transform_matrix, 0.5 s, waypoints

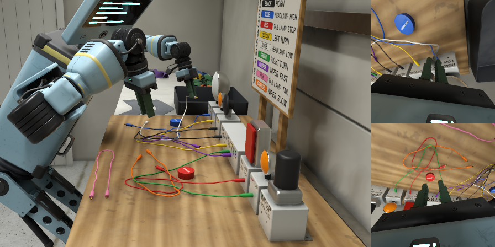R 366 -390 221, 23 14 -96, -50 87 0, 26. L 559 247 123, 28 -22 -94, 60 80 0, 10. Base. Camera 388 -1468 519, 8 95 -30, 100 -7 3
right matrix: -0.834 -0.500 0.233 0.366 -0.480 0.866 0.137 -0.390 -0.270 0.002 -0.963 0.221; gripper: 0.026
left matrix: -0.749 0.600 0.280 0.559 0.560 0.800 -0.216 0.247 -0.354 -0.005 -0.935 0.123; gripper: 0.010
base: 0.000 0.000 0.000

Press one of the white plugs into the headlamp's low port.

right matrix: -0.834 -0.500 0.233 0.367 -0.480 0.866 0.137 -0.390 -0.270 0.002 -0.963 0.220
left matrix: -0.934 0.079 0.347 0.584 0.071 0.997 -0.035 0.258 -0.349 -0.009 -0.937 0.104; gripper: 0.000
